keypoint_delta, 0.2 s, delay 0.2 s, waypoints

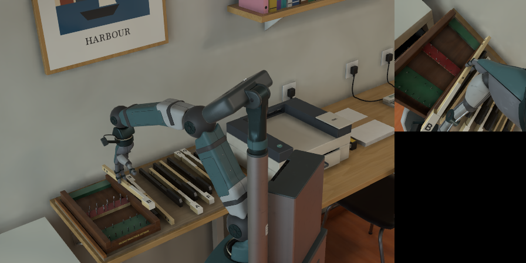R -297 1085 1717, 32 80 -51, -42 60 68, 96, tips 16 -36 106, 23 130 107, 2 131 108. Base. Camera 1233, -2 47 88, 100 5 0

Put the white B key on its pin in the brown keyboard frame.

R493510495498501500499501500t500500500i489499499m513498499 B500500500
